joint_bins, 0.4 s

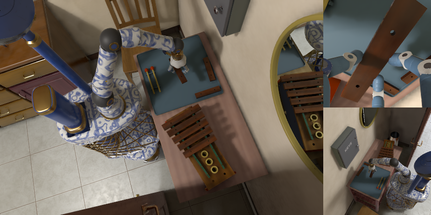R joints -37 28 -32 106 20 50 -12, 498 86 159, 1 0 -100, 99 13 1, 39, tips 0 -31 147, 21 14 145, -21 15 145. Torso joints 547. Base. Camera 340 -539 1400, -1 33 -94, 95 -30 -11

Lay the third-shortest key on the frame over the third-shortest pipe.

134 119 102 131 131 140 146 42 128 128 128 128 128 128 128 128 128 128 128 128 128
